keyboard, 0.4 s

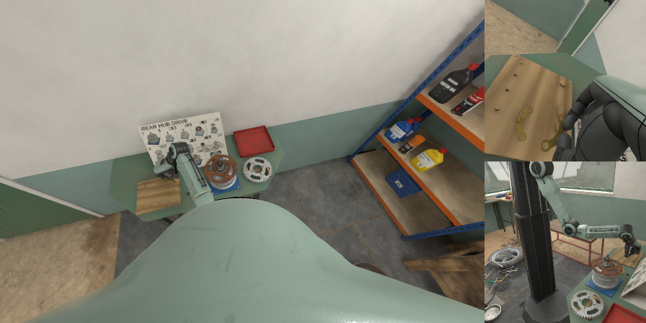R -392 829 412, 1 100 0, -100 1 3, 1, tips 22 41 129, 24 68 131, 8 54 76, -14 51 68. Base. Head -3 58. Camera 894, 0 85 53, 100 0 0

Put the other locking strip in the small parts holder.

> a34 f36 s17 q1 x1
